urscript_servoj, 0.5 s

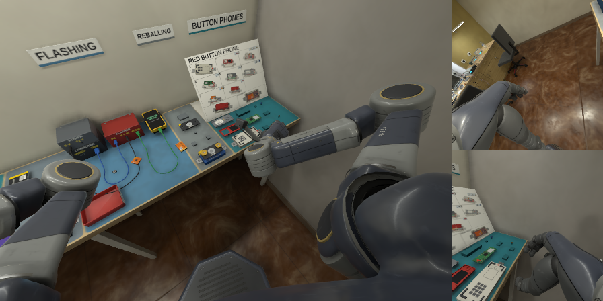R joints 51 90 -119 124 19 -107 160, 468 -309 141, 61 -15 -78, 25 -90 37, 50, tips 15 14 124, 24 80 126, 6 80 126, -10 40 66, -21 39 60. L joints 9 74 48 129 -106 -96 3, 114 464 252, 2 1 -100, 77 -64 1, 96, tips 15 12 123, 21 -106 124, 4 -106 125, -13 -107 122, -28 -104 102. Torso joints 557. Base. Head -19 52. Camera 105 -25 591, 59 -20 -78, -32 -95 0
servoj([0.8971, 1.5778, -2.0726, 2.1688, 0.3363, -1.8647, 2.7942]) # right
rq_move(121) # right
set_thumb([0.015, 0.014, 0.124]) # right
set_index([0.024, 0.080, 0.126]) # right
set_middle([0.006, 0.080, 0.126]) # right
set_ring([-0.010, 0.040, 0.066]) # right
set_little([-0.021, 0.039, 0.060]) # right
servoj([0.1549, 1.2935, 0.8409, 2.2451, -1.8444, -1.6716, 0.0603]) # left
rq_move(0) # left
set_thumb([0.015, 0.012, 0.123]) # left
set_index([0.021, -0.106, 0.124]) # left
set_middle([0.004, -0.106, 0.125]) # left
set_ring([-0.013, -0.107, 0.122]) # left
set_little([-0.028, -0.104, 0.102]) # left
set_torso([0.557])
set_base([0.000, 0.000, 0.0000])
set_head([-0.3293, 0.9004])

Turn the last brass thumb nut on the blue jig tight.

halt
